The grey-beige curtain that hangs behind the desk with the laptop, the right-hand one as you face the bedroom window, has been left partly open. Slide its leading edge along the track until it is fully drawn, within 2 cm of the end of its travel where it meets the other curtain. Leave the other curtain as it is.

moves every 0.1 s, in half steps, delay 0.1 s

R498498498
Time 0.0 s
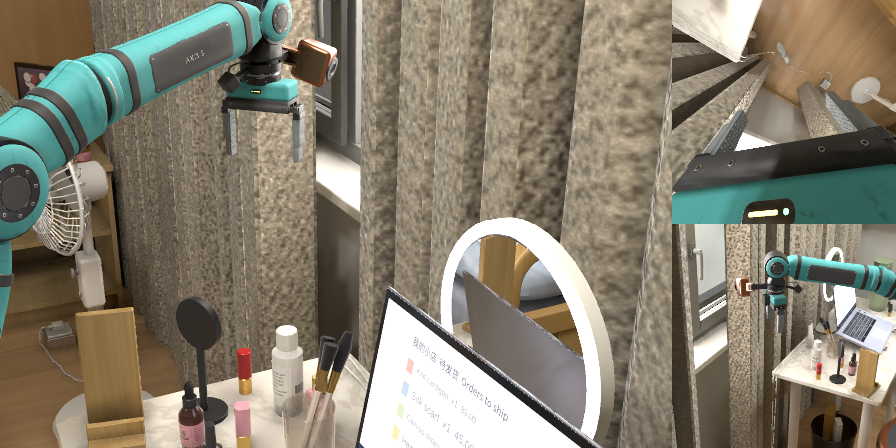C522 R469616609500600500406500533110

R501494496504504497500
R507490493511508492500
R514482485517516485500
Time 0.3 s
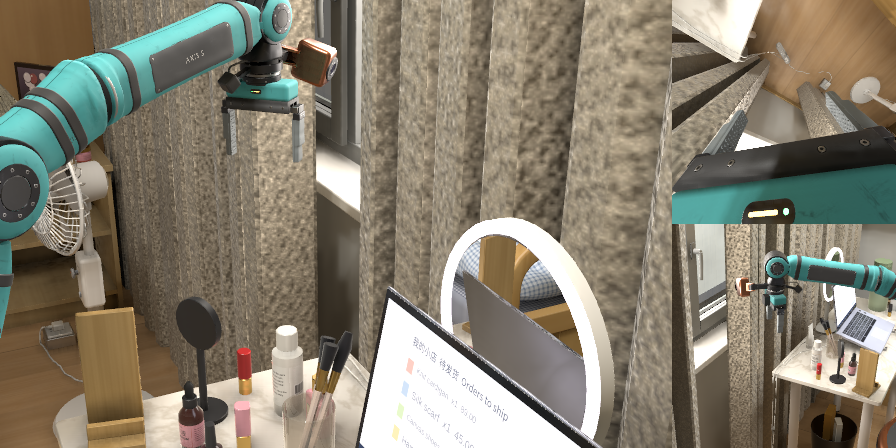C522 R469616608501600501406500534110

R521476480524522477500
R528470474527526472500
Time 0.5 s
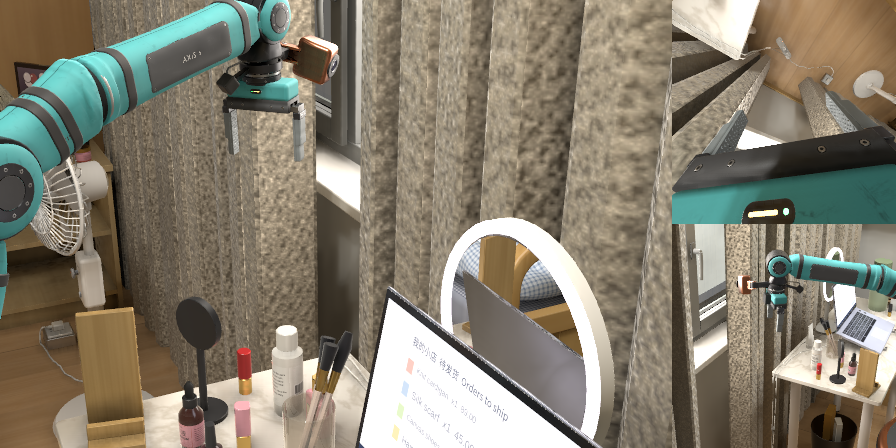C522 R471615607505600506408502538110

R532468474531528470500
R534466475531528470500
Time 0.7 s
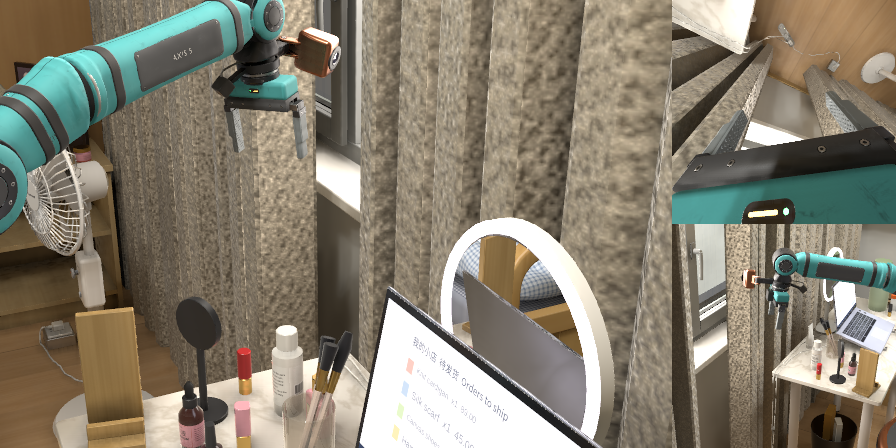C522 R473613605514598513411506546110

R536464475533528471500
R538464475531528472500
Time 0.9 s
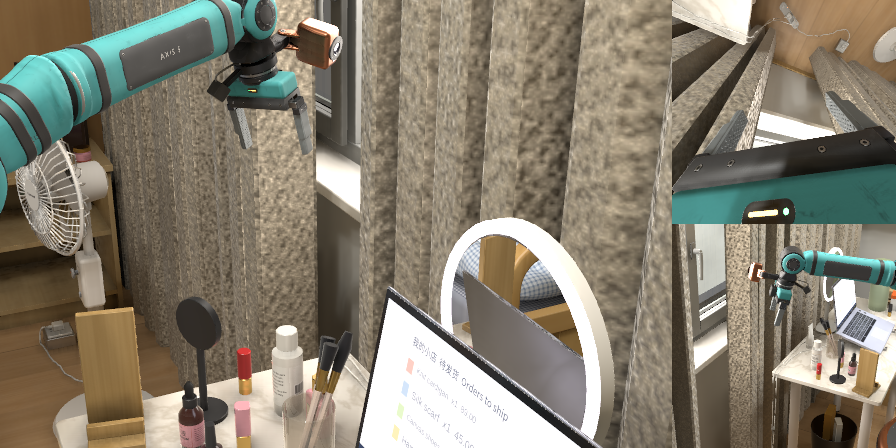C522 R476610603523595520416509554110

R542464474531528472500
R542464476531528470500
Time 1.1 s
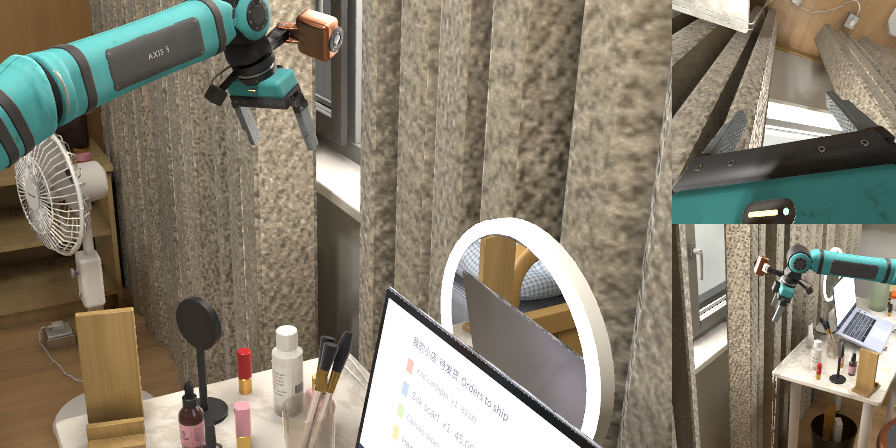C522 R480607601532591527421510561110

R545466479531528470500
R547466481531528470500
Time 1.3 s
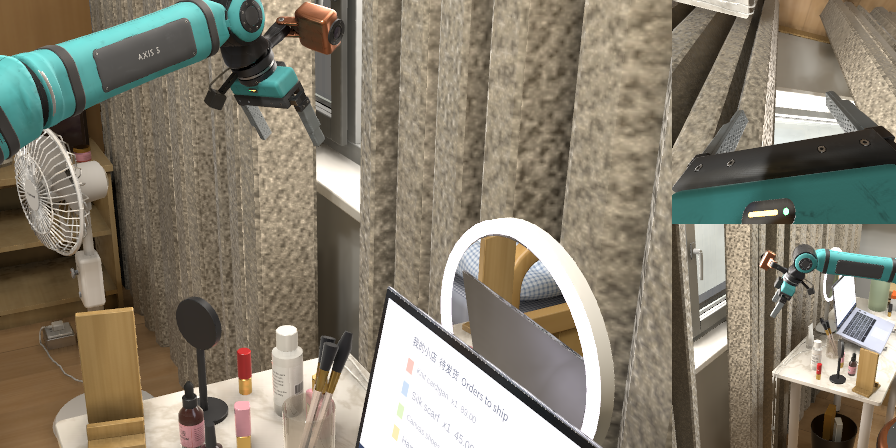C522 R483605600542585531427510568110

R550466483531528470500
R552466486531528470500
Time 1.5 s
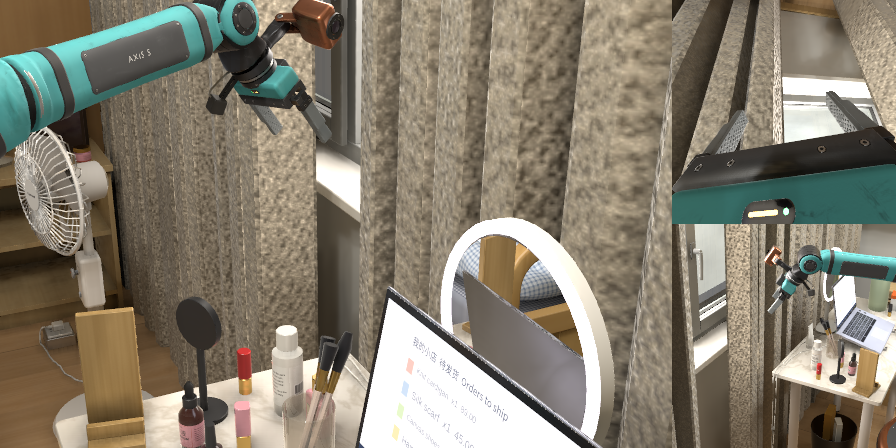C522 R488602598551579535434510575110

R555468490531528470500
R553472492531528472500
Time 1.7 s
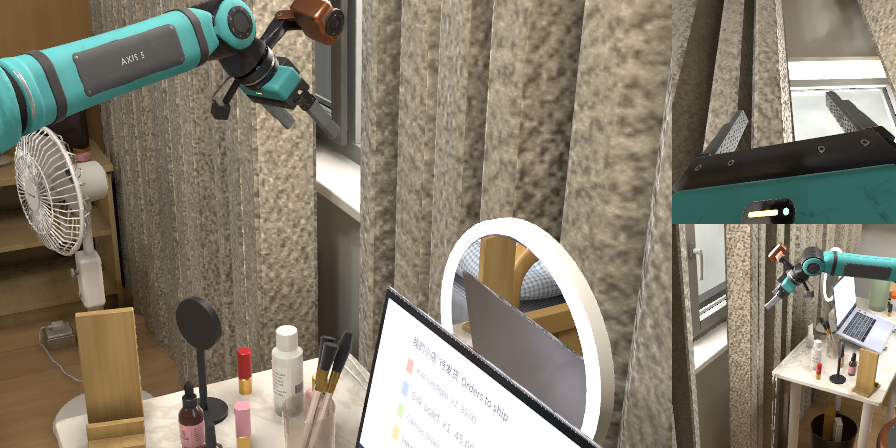C522 R492599597560571537441508581110

R550474497528524474500
R542480498522520478500
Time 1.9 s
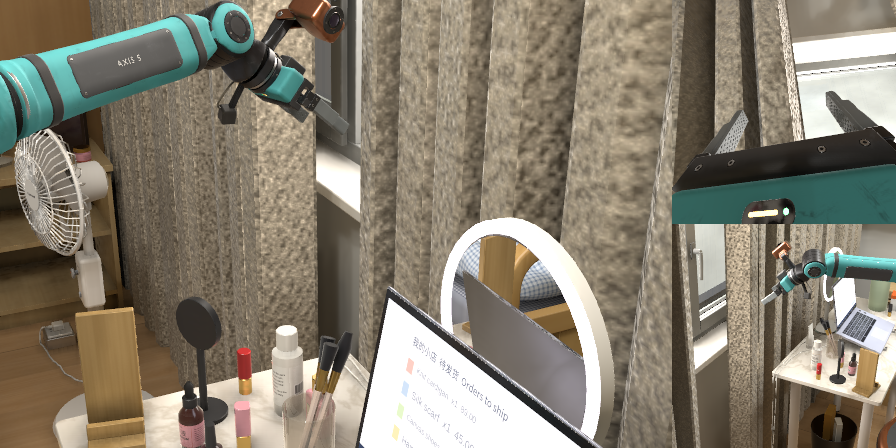C522 R497597597568562538448505586110

R535484500517516483500
R522490500512512488500
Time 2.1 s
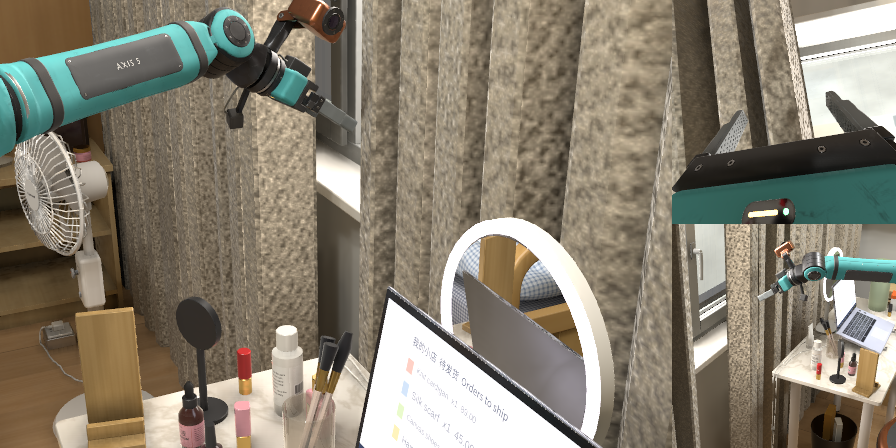C522 R501596597574556537454502589110

R512492500
hold
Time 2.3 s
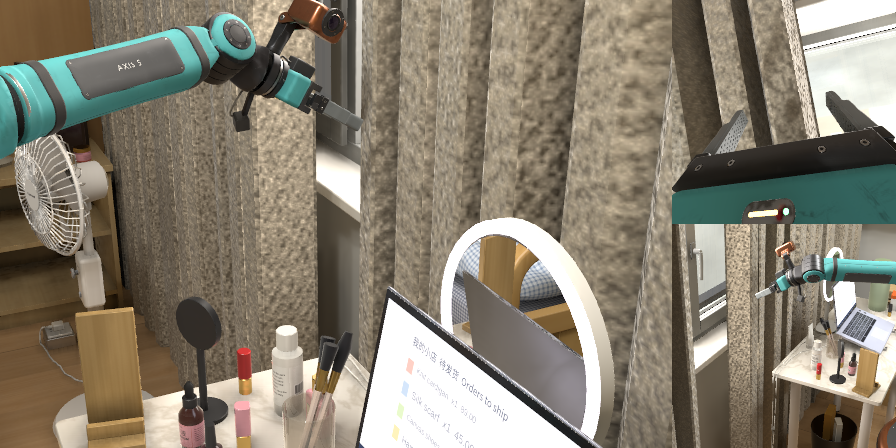C522 R503595597577552537457501590110

R500496498
hold
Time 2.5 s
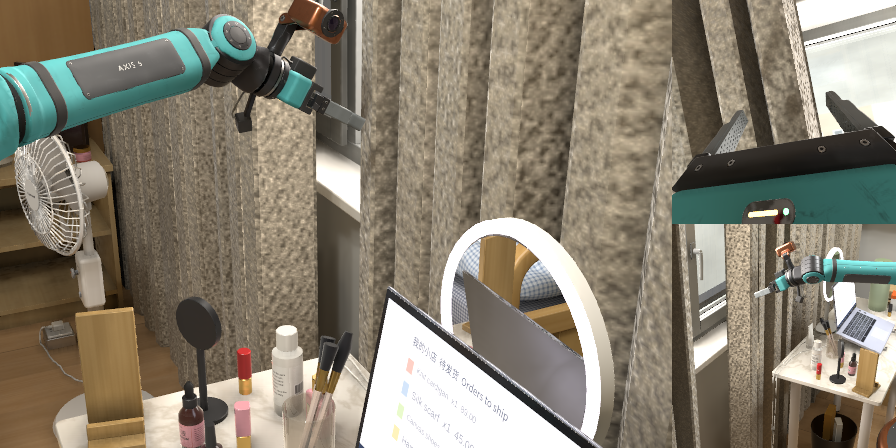C522 R503595597578551537457500590110

hold
hold
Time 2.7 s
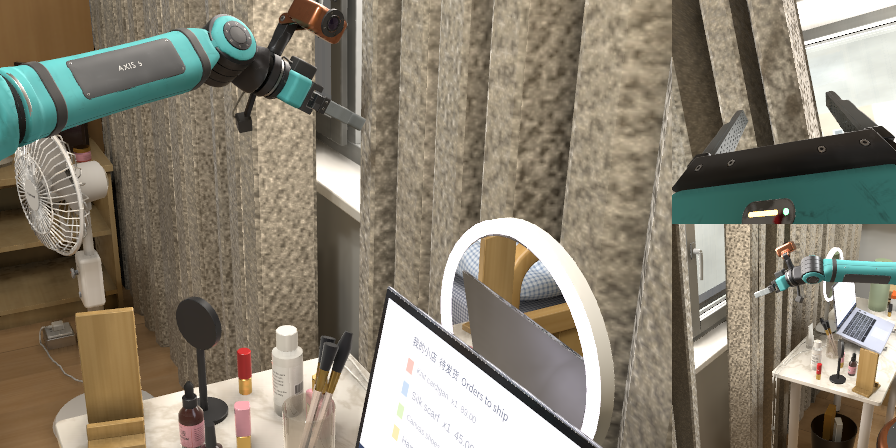C522 R503595597578551536457500590110

hold
R495496497
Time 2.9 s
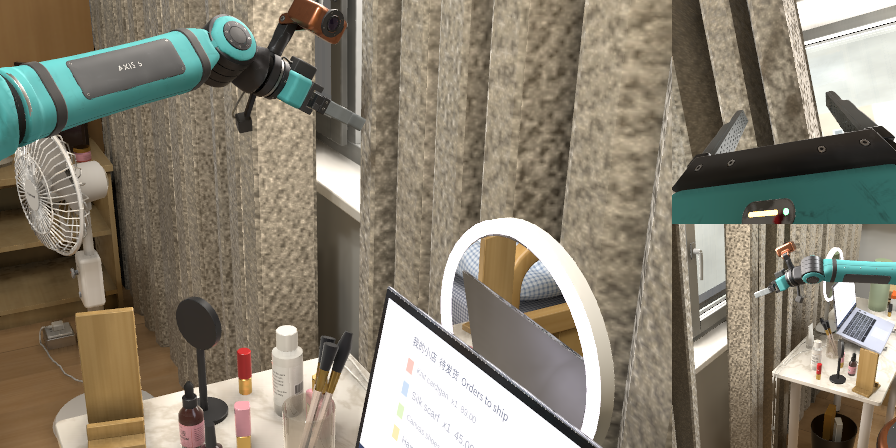C522 R503595597578551536457501590110

R495494497
hold
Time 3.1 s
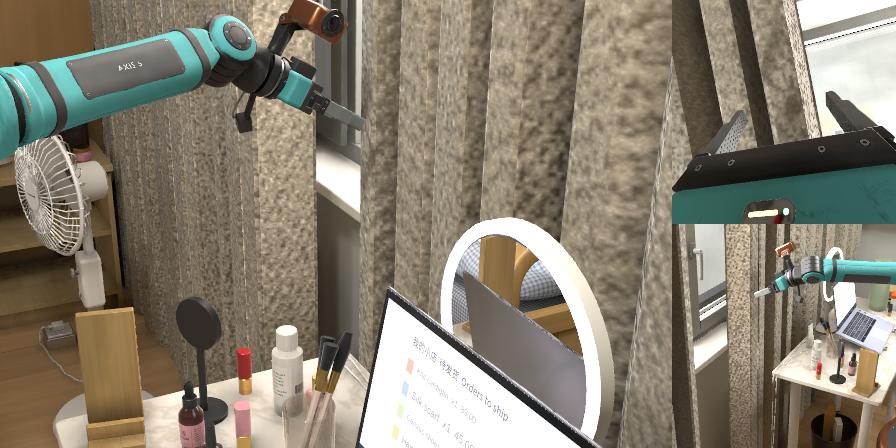C522 R503595597578551536457501590110

hold
hold
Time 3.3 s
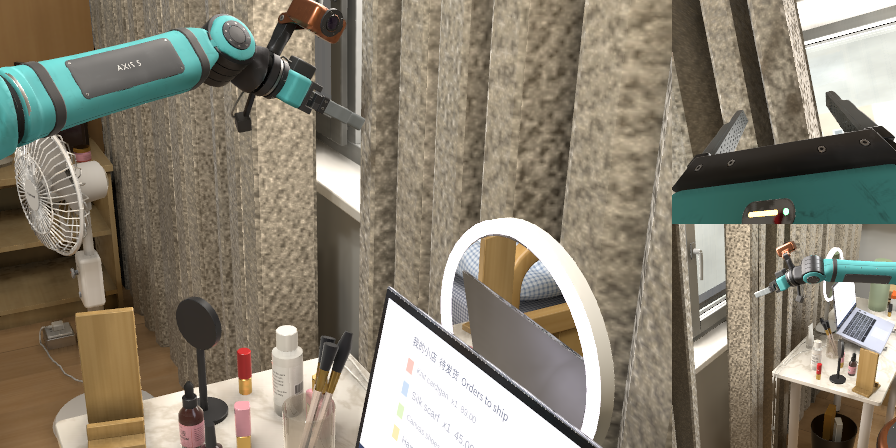C522 R503595597578551537457501590110

R522498510
R547498522
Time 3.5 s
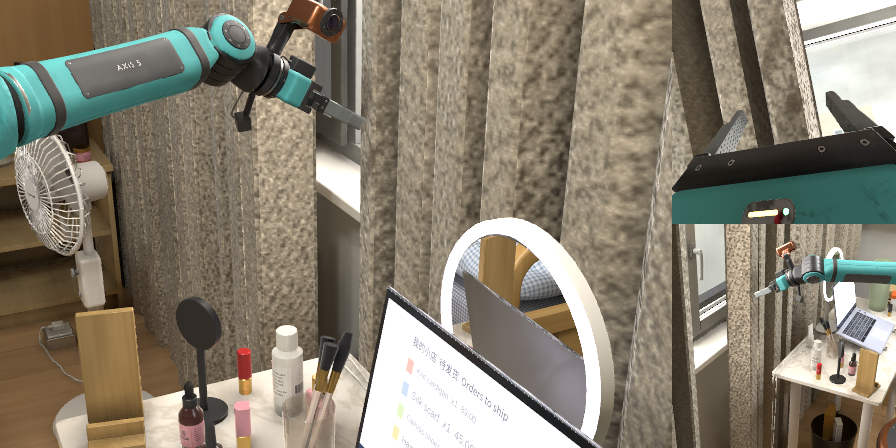C522 R503595597578551537457501590110

R564498529
R564498529
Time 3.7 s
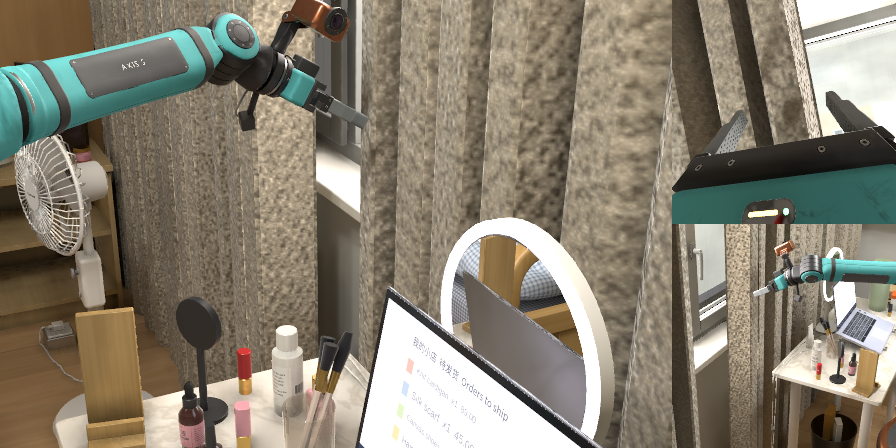C522 R507595599578551536457501590110

R546496520
R531494513
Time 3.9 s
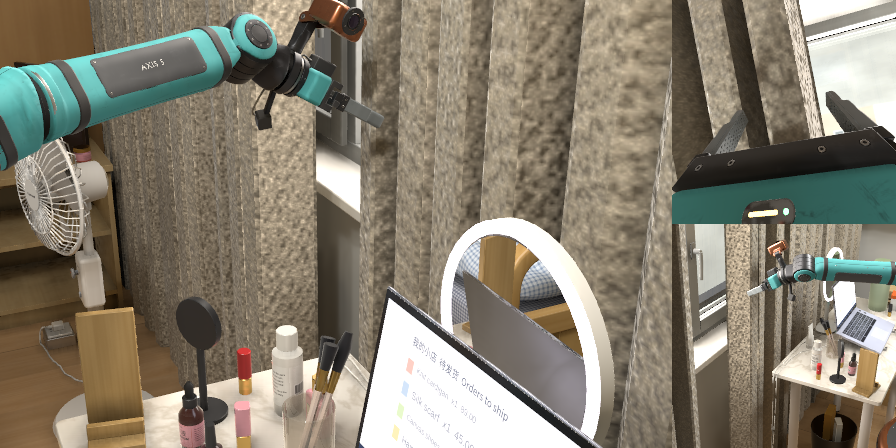C522 R513595601578552536457500590110

hold
R504494501
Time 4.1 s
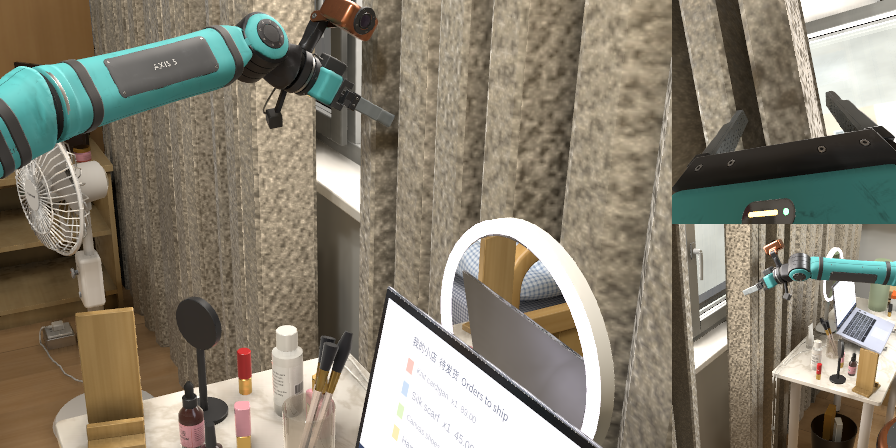C522 R515595603578552536457501590110

hold
R498498500502500500494
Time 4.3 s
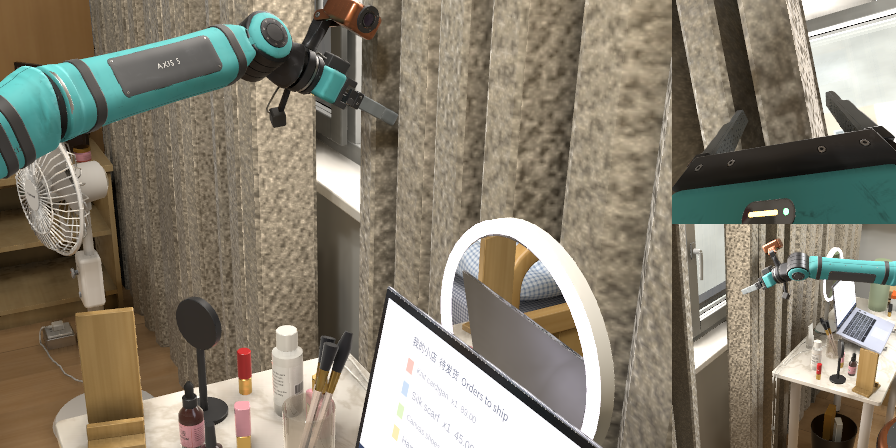C522 R516595603578551537457501590110

hold
R498498498500500500494
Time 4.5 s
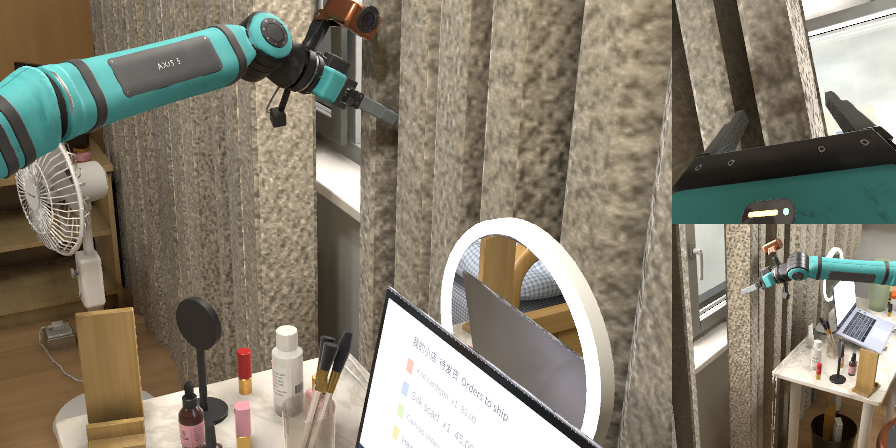C522 R516595603578551537457500590104

hold
R498496498500500500494
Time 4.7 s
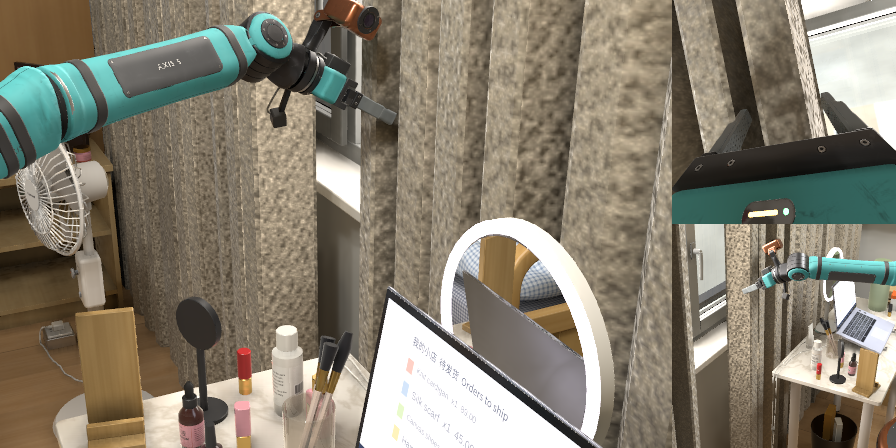C522 R516595603578551537457500590098

hold
R496496499500500500494
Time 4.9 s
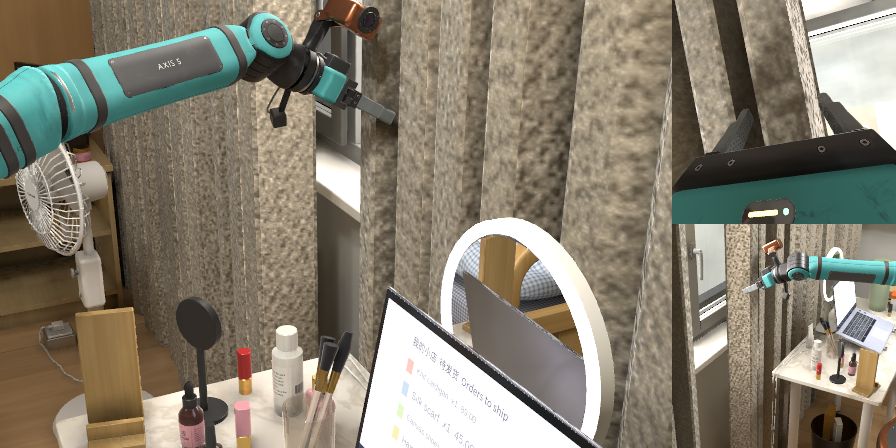C522 R516595603578551537457500590092

hold
R496498499500500500494
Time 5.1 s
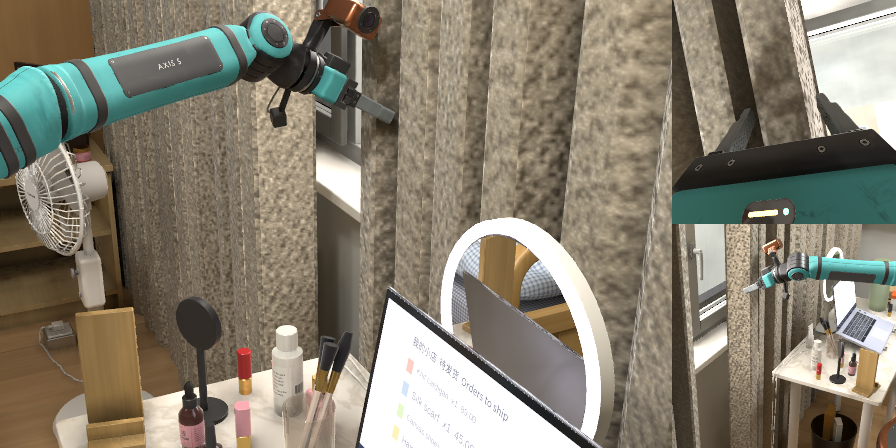C522 R516595603578551537457500590086

R498498498
R496498501
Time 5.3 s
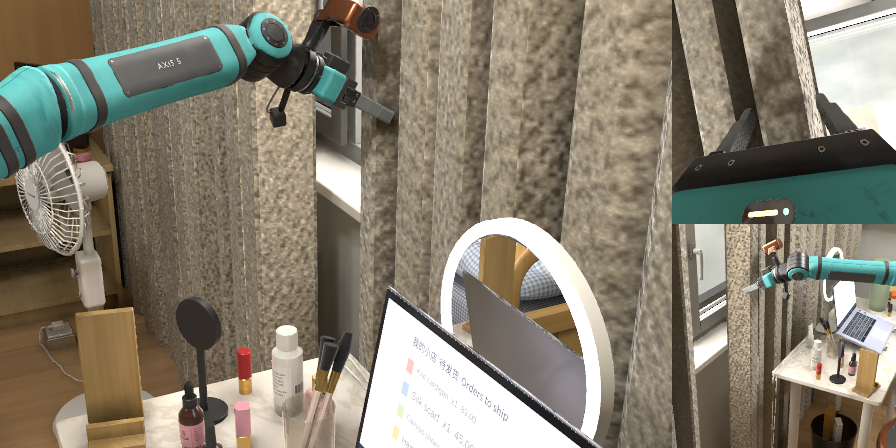C522 R516595603578551537457500590084

R489498516
R480498536500500500494
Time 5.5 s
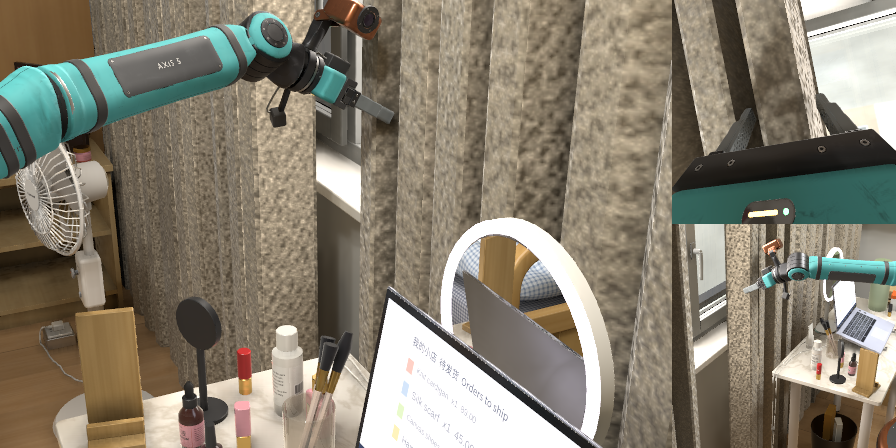C522 R516595603578551537457500590084

R465498565
R455498588
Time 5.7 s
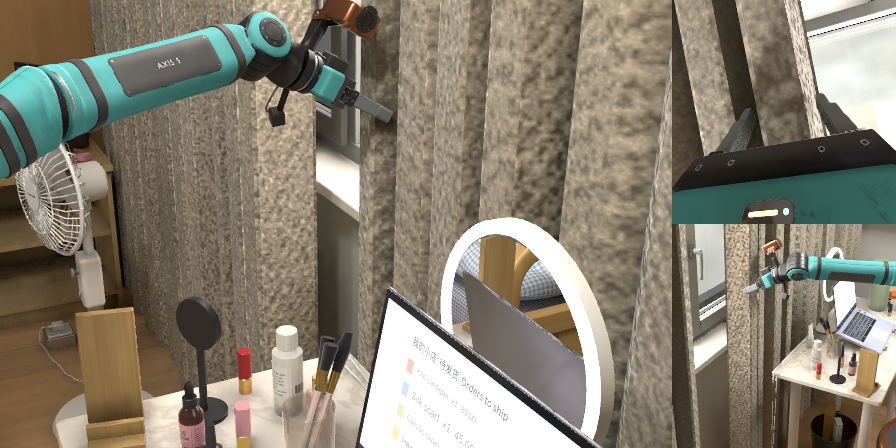C522 R514595606578551536457500590084

R447498608
R443498619
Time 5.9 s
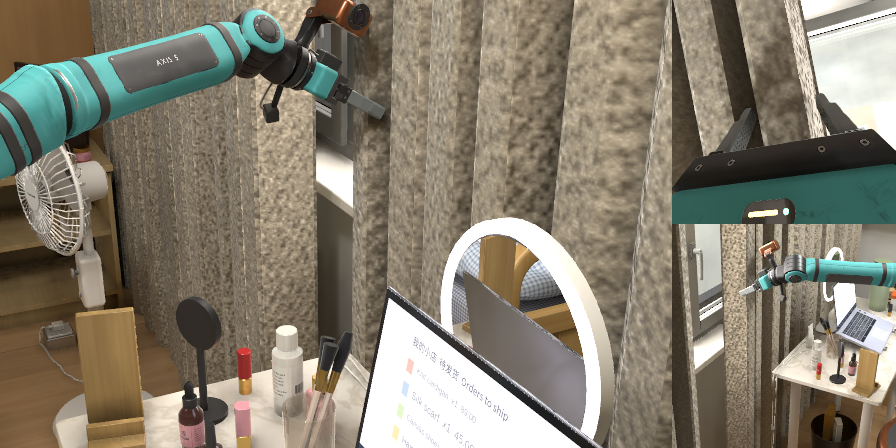C522 R511595613578551536458500591084

R440498623
R440498625
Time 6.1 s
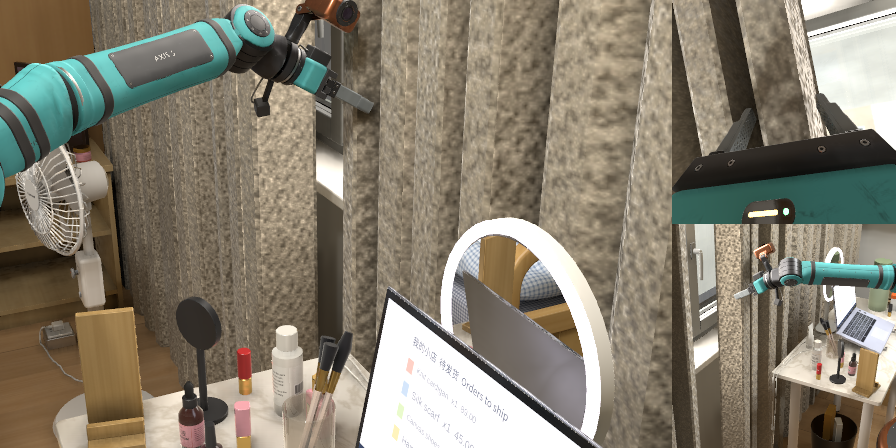C522 R506595623578551536458500591084

R440498625
R440498627
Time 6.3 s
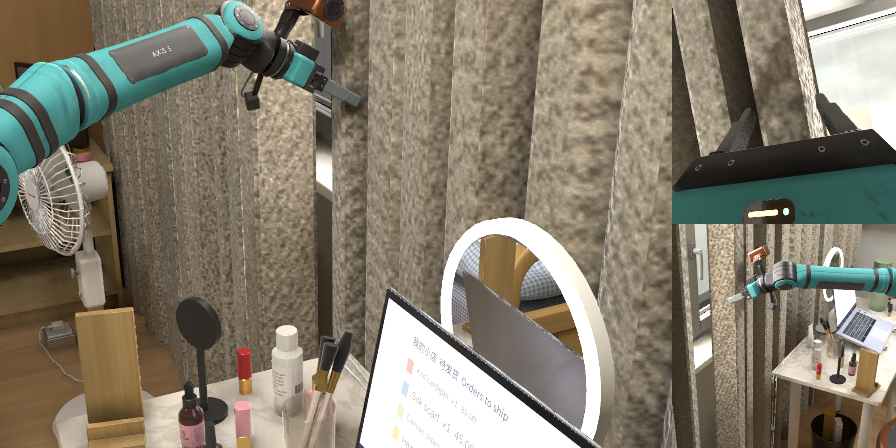C522 R501595633578551535459501591084

R440498627
R442498627
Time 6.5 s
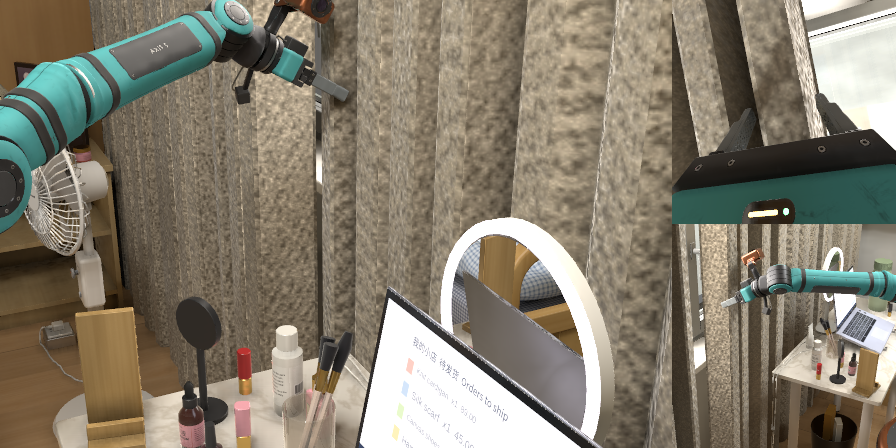C522 R496595644578552535459501591084

R447498618
R452498605
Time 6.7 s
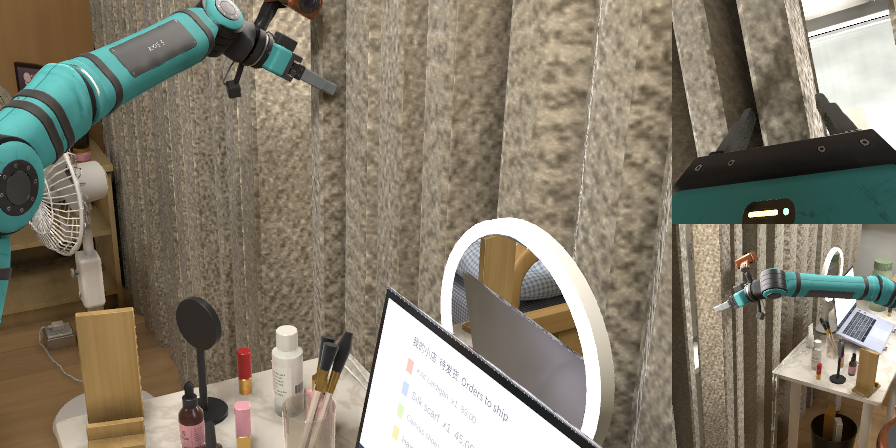C522 R491595654578552535459501591084

R463498586
R472498566
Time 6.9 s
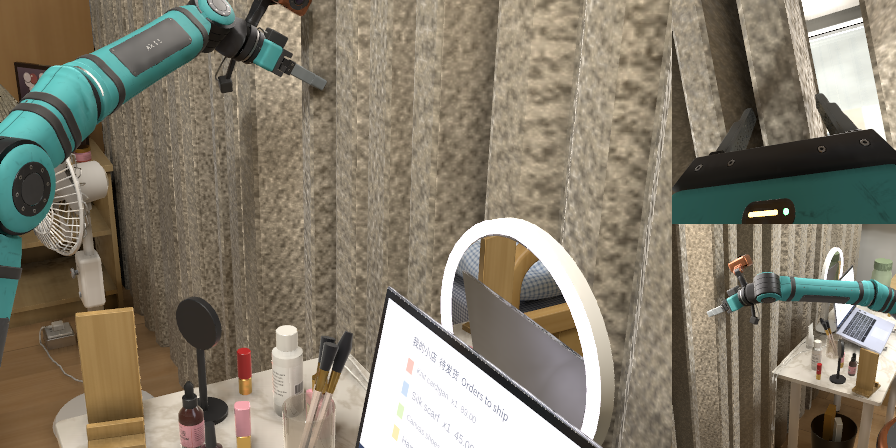C522 R487595662578552535459501591083

R482498546
R489498530
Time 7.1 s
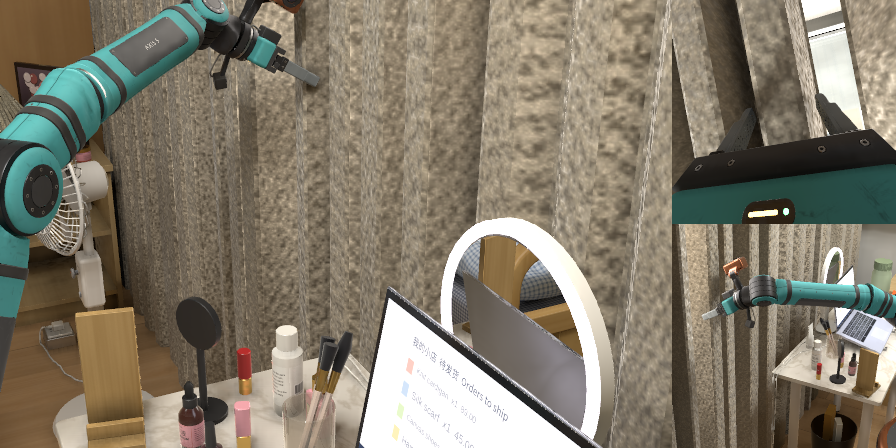C522 R484595668578552535458501591083

R495498517502496500504
hold
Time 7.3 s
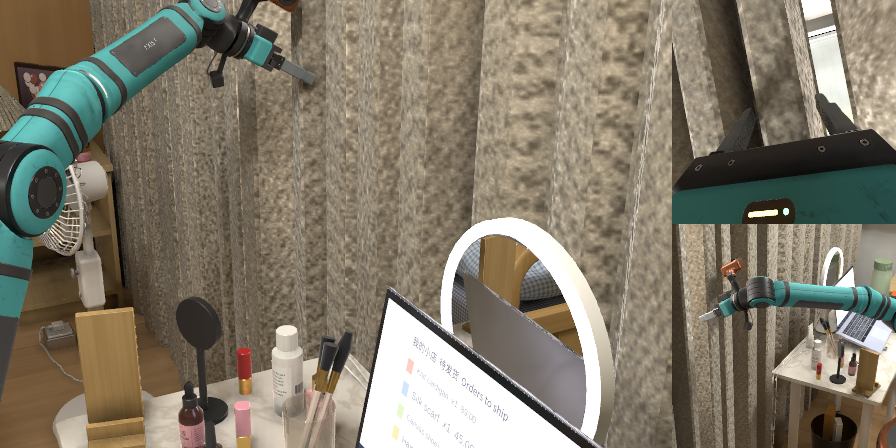C522 R483595670578552535458501591083

hold
hold
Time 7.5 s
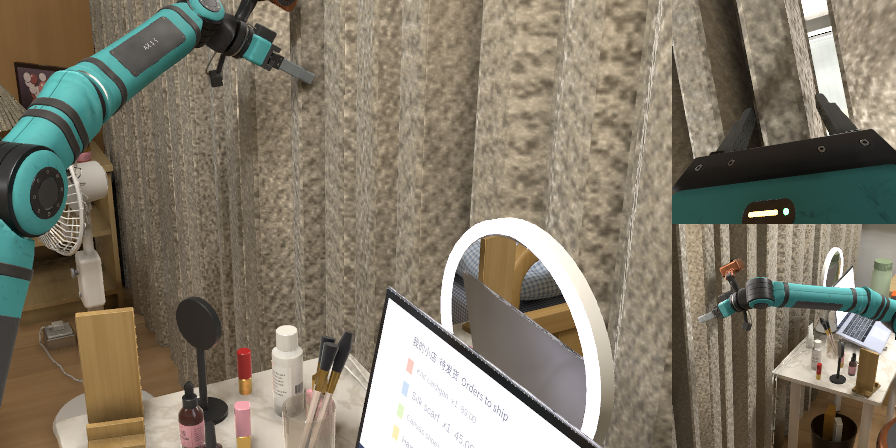C522 R483595670578551536458501591083

hold
hold
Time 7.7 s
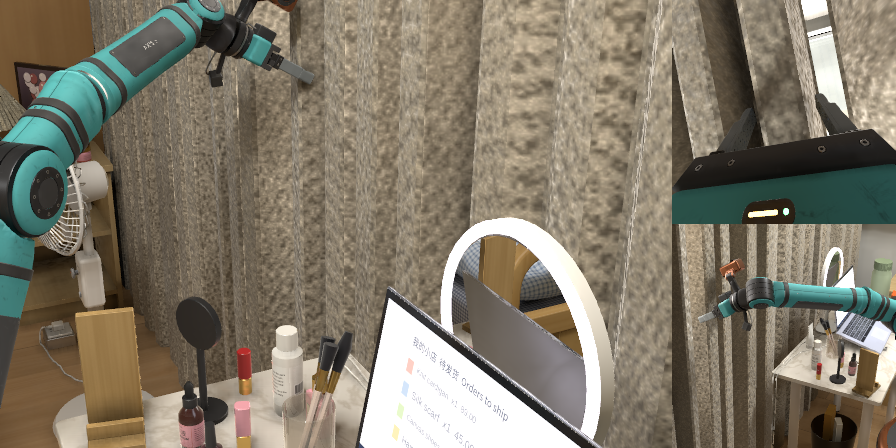C522 R483595670578551536458501591083

R504498501502498500527
hold
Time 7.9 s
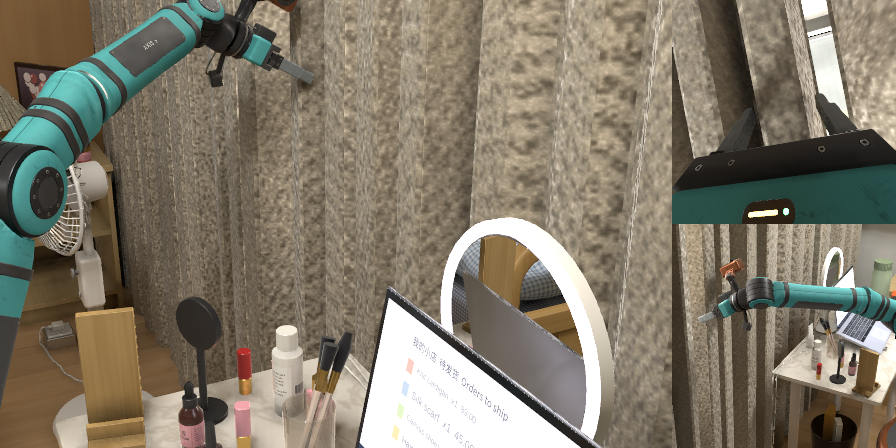C522 R483595670578551536458501591083

hold
hold
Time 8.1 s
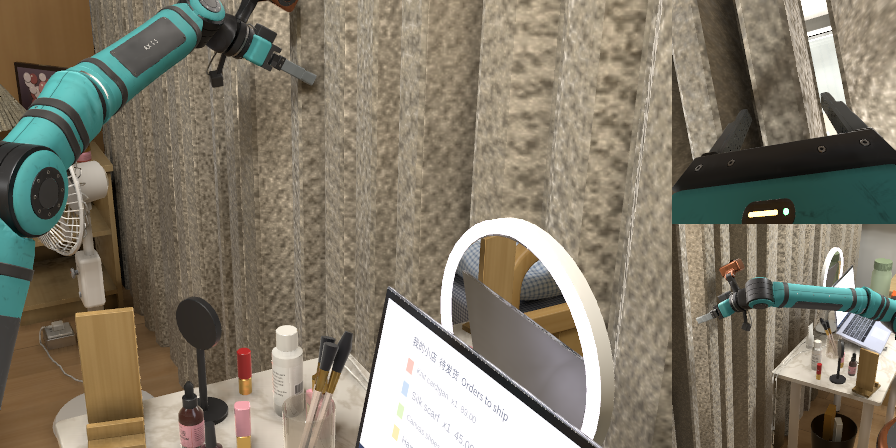C522 R484595671578551536458500591110

R486492490
R468488482
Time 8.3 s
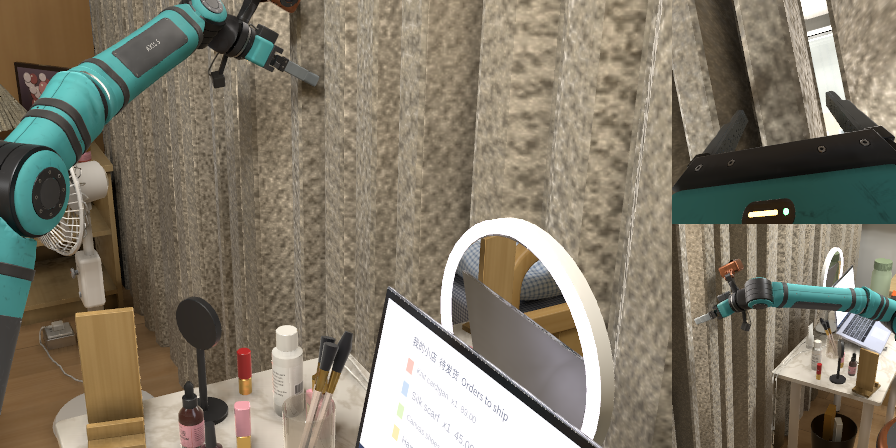C522 R484595671578551537457500590110

R439480469498500502500
R412470455497500505500
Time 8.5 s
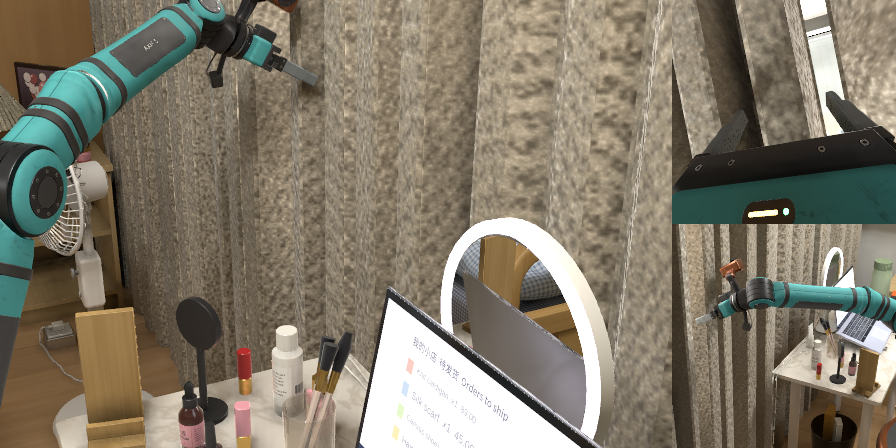C522 R481594670578551537457500590110

R392468447496500509500
R383466443492500514500
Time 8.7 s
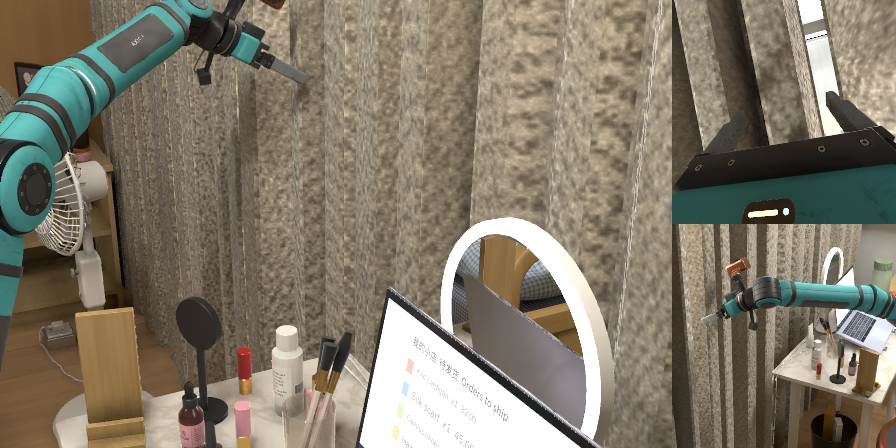C522 R473592666577552536457500590110

R388470448493500518500
R406476455491500518500
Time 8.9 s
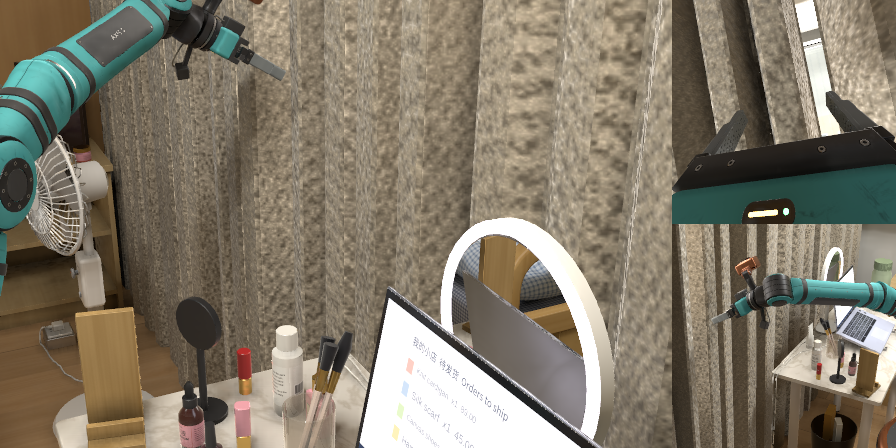C522 R464589661575556535457500590110

R433484468494500513500
R464492480496500509500
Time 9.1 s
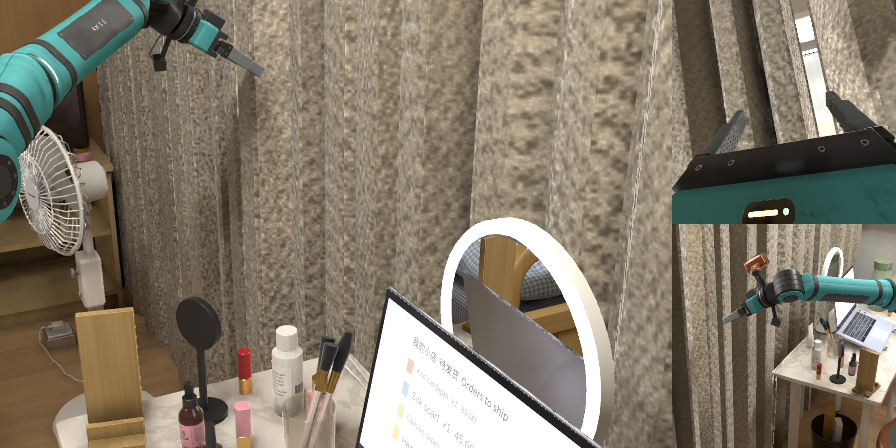C522 R456587658572560534457500590110

hold
R497496494
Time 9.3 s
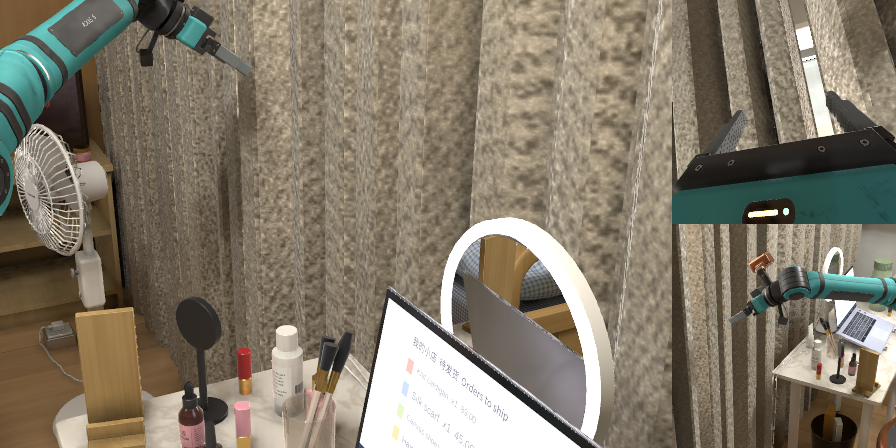C522 R453587656571562534457500590110

hold
hold
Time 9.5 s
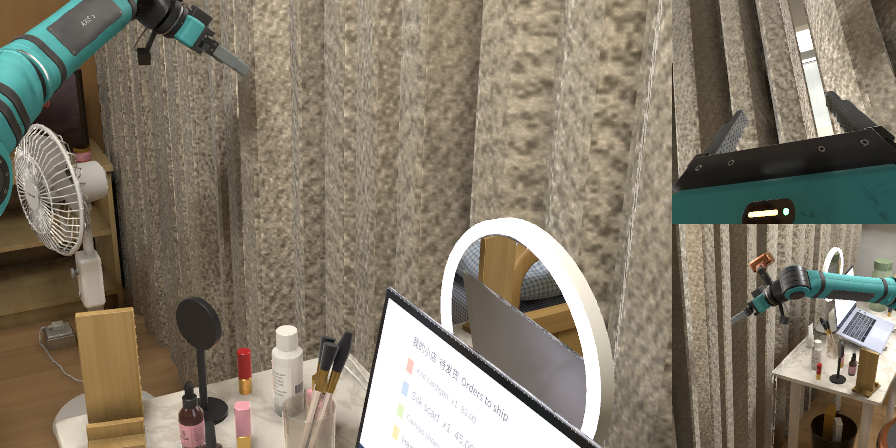C522 R453587656571563533457500590110

hold
hold
